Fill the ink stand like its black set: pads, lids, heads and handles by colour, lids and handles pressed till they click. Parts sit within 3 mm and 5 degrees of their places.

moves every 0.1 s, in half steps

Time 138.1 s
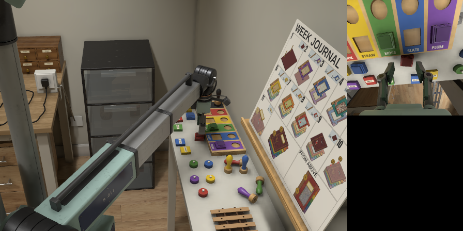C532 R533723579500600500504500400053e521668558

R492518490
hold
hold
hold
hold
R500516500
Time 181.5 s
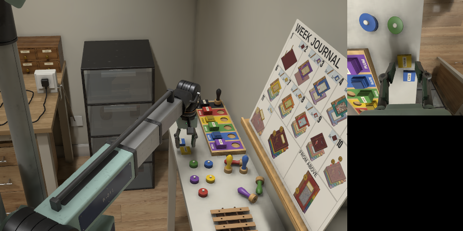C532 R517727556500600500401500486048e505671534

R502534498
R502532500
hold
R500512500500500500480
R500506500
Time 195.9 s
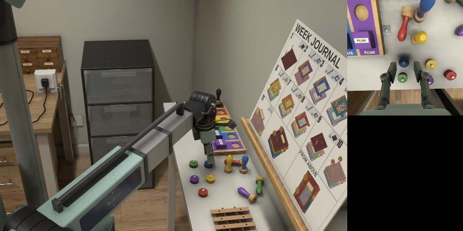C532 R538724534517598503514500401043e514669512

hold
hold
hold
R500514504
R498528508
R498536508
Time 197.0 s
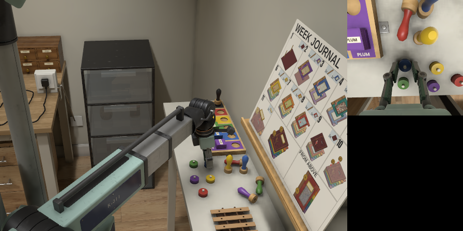C532 R538731535517598502513500401030e513675513

hold
hold
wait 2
R508488508
R518472518
R536454538
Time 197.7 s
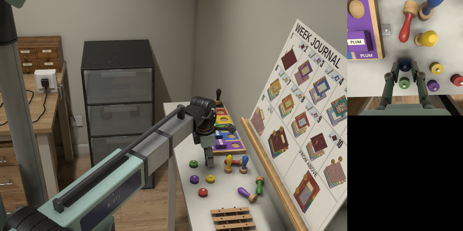C532 R539728536517598502513500401030e514674514

R553440555
R567438575
R573440591
R573452605
R571464615
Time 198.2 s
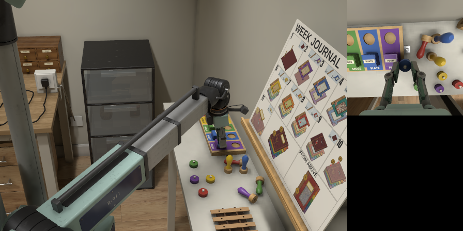C532 R550718550517599502513500401030e526664528

R567482621
R561496623
R551512613
R541524598
R527532570
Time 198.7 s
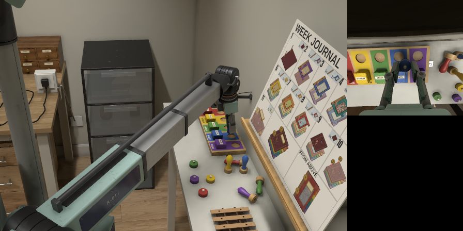C532 R562718574517599502513500401030e538664551

R516534542
R506528520
R502522506
R500514502
hold
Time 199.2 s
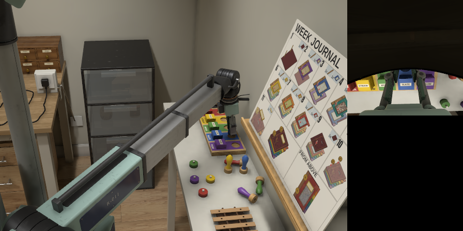C532 R564723577517598502513500401030e540668556

hold
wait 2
R502506500
R502512500
R504516502
R502518502
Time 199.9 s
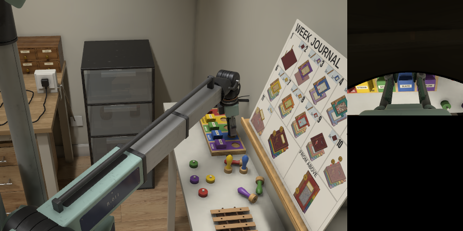C532 R564724578517598502513500401030e540670556

R502518500
R500518500
hold
hold
hold
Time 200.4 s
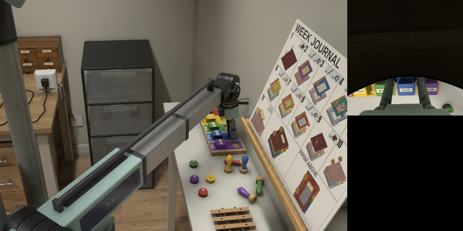C532 R564727578517598502513500401030e540672556

R500502500500500500511
R500500500
hold
hold
R500498500
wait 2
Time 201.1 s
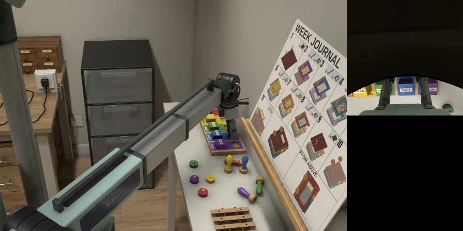C532 R564727578517598502513500401041e540672556

hold
hold
R496484490
R488468478
R473452450
R461448424500500500503
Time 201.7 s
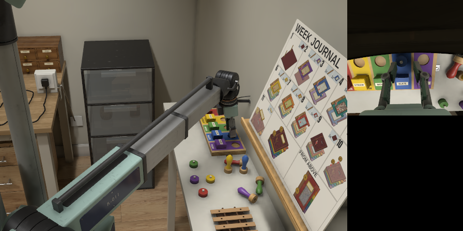C532 R562722574517598502513500401041e539669553

R449452399
R443460383
R439470373
R440482367
R442496365
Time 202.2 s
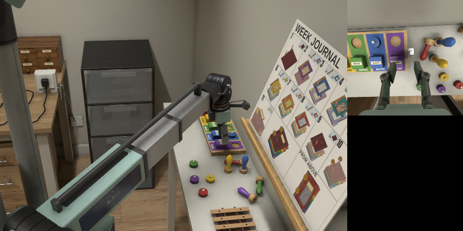C532 R551716551517598503514500401044e528662531

R444506363
R446516363
R446524365
R453528375
R459530386
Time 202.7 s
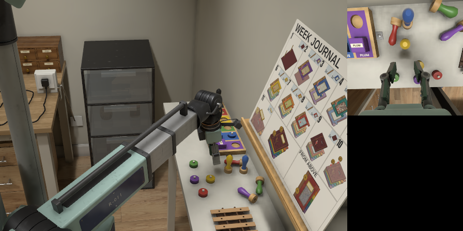C532 R541719524517598503513500401044e517665506

R469528414
R477528440
R488524466
R494520484
R498512494
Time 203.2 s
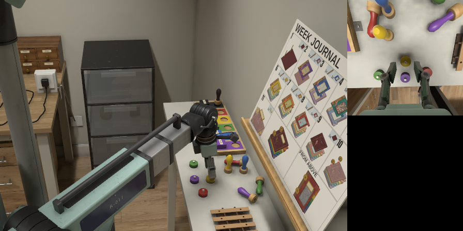C532 R537724515517598503514500401044e512670494

R500506498
hold
hold
hold
R502514500
R502530500
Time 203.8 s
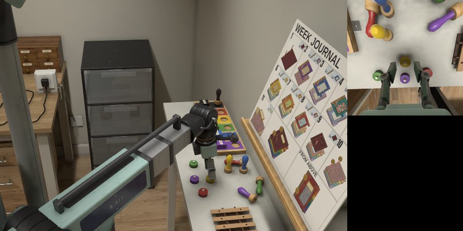C532 R537725514517598502513500401044e512671494

R504538498
R502536498
R500524498
R500512500500500500477
hold
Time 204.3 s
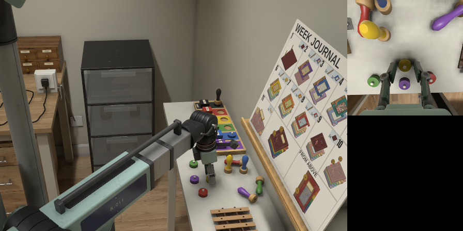C532 R538731514517598502513500401043e512675494

R500504500
hold
hold
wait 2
R502486508
R504470520
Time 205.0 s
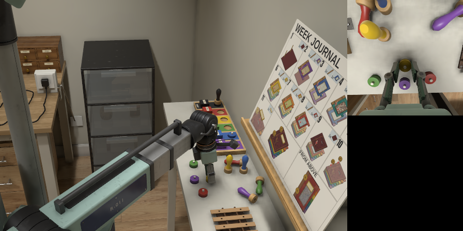C532 R538730515517598502513500401030e512675494

R511454548
R519448576
R525452604
R529460622
R530466632
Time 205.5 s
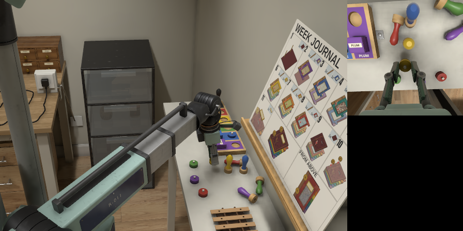C532 R542721531517598502513500401030e516668508

R532472636
R532476640
R534480640
R534484640
R532486640
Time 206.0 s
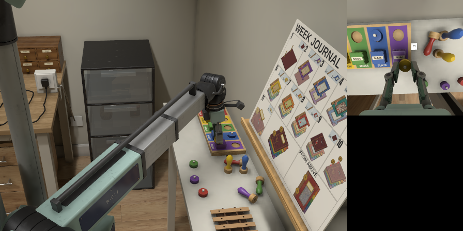C532 R548717555517599502513500401030e524663534

R532490640
R532492640
R532496640
R532498640
R532502640
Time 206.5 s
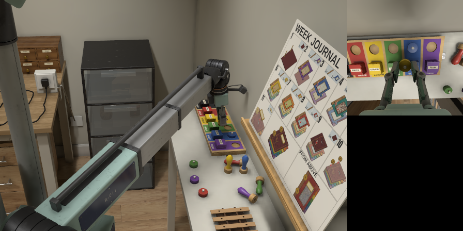C532 R554715585517599502513500401030e531662560

R532508638
R529518624
R525526606
R517532574
R511532546
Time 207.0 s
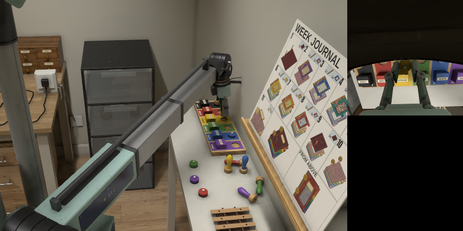C532 R559720607517599502513500401030e537665583

R504528522
R502522508
R500514502
hold
hold
